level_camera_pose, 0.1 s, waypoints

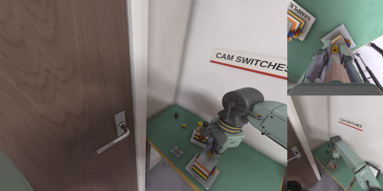R 269 434 260, 0 100 0, 9 0 -100, 18. Base. Camera 547, 0 55 84, 100 0 0
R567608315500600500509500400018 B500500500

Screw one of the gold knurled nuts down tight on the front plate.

R567608315500600500459500409013
